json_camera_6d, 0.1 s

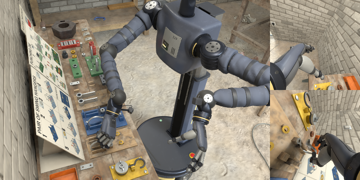R -162 235 1132, -68 67 32, 33 66 -67, 13, tips 18 27 106, 18 66 108, 6 43 74, -10 40 66, -22 39 60. L 158 230 894, -75 64 18, -49 -71 50, 96, tips 15 12 123, 21 -106 124, 4 -106 125, -13 -107 122, -28 -104 102. Base. Camera 1025, 3 -72 -69
{"right": {"position": [-0.162, 0.235, 1.132], "rotation": [0.658, 0.347, 0.669, 0.334, 0.661, -0.672], "gripper": 0.013, "thumb": [0.018, 0.027, 0.106], "index": [0.018, 0.066, 0.108], "middle": [0.006, 0.043, 0.074], "ring": [-0.010, 0.040, 0.066], "little": [-0.022, 0.039, 0.060]}, "left": {"position": [0.158, 0.230, 0.894], "rotation": [-0.448, -0.289, -0.846, -0.489, -0.713, 0.503], "gripper": 0.096, "thumb": [0.015, 0.012, 0.123], "index": [0.021, -0.106, 0.124], "middle": [0.004, -0.106, 0.125], "ring": [-0.013, -0.107, 0.122], "little": [-0.028, -0.104, 0.102]}, "base": [0.000, 0.000, 0.000]}

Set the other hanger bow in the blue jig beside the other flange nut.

{"right": {"position": [-0.163, 0.235, 1.133], "rotation": [0.658, 0.347, 0.668, 0.334, 0.661, -0.672], "gripper": 0.005, "thumb": [0.018, 0.032, 0.106], "index": [0.018, 0.061, 0.108], "middle": [0.006, 0.044, 0.074], "ring": [-0.010, 0.040, 0.066], "little": [-0.021, 0.039, 0.060]}, "left": {"position": [0.158, 0.230, 0.894], "rotation": [-0.448, -0.289, -0.846, -0.489, -0.713, 0.503], "gripper": 0.096, "thumb": [0.015, 0.012, 0.123], "index": [0.021, -0.106, 0.124], "middle": [0.004, -0.106, 0.125], "ring": [-0.013, -0.107, 0.122], "little": [-0.028, -0.104, 0.102]}, "base": [0.000, 0.000, 0.000]}
